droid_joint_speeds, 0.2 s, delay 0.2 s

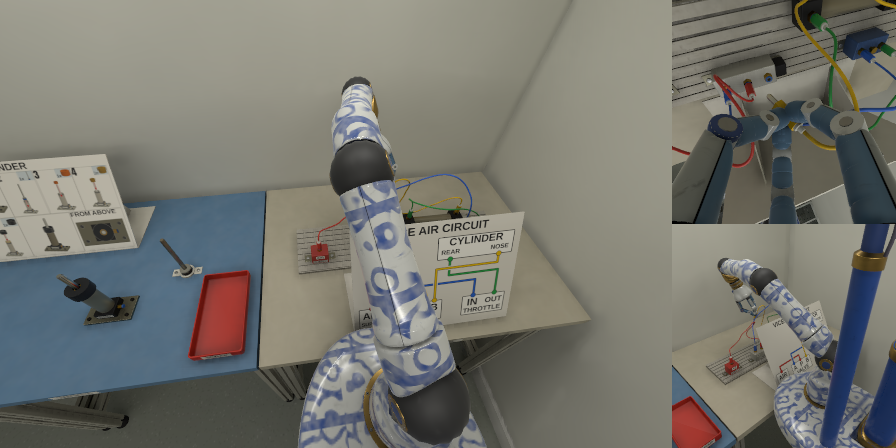R joints -16 50 -34 57 4 95 116, 567 -76 220, -33 -30 -89, -54 -72 44, 1, tips 0 -3 144, 10 4 146, -11 4 145. Torso joints 576. Base. Head -8 50. Camera 16 141 736, 64 -9 -77, -14 -99 0

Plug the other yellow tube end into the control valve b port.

[-0.18, 0.24, -0.07, 0.40, -0.22, -0.29, 0.27, 0.99, 0.000, 0.000, 0.000, 0.000, 0.000, 0.000, 0.000, 0.000, 0.000, 0.000, 0.000, 0.000, 0.00, 0.00, 0.00]
